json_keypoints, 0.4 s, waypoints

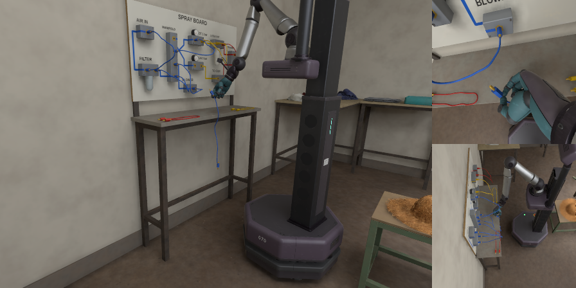R 431 213 876, -19 66 -72, 89 -20 -42, 0, tips 17 36 106, 19 51 108, 7 45 63, -10 43 57, -22 41 51. Base. Camera -670 1207 996, 71 -66 -25, -67 -74 2
{"arm": {"points": [454.6, 133.4, 962.9, 422.4, 215.0, 880.4, 440.1, 211.0, 872.0], "thumb": [17.4, 35.6, 106.1], "index": [19.2, 50.9, 107.6], "middle": [6.7, 45.1, 63.4], "ring": [-9.9, 43.0, 56.7], "little": [-21.6, 41.1, 51.1]}, "base": [0.0, 0.0, 0.000]}

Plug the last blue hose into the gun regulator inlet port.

{"arm": {"points": [417.0, 129.1, 1008.8, 377.6, 231.0, 958.0, 391.8, 227.7, 944.3], "thumb": [18.5, 44.1, 102.3], "index": [21.2, 43.9, 103.6], "middle": [6.7, 45.2, 63.4], "ring": [-10.0, 43.0, 56.0], "little": [-20.9, 40.4, 51.8]}, "base": [0.1, 0.0, 0.000]}
